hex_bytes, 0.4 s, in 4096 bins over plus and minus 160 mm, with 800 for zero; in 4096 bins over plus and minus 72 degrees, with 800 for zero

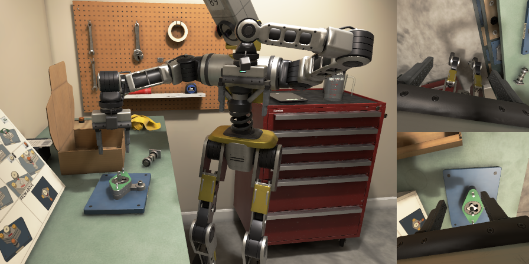R -256 350 897, 0 100 -1, 97 1 23, 68. L 126 205 843, 0 100 0, -93 0 38, 110. Base. Camera 472, 0 31 95, 100 -1 0

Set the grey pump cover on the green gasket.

CA77347B98047FD6746D6800800800800800800000800800800
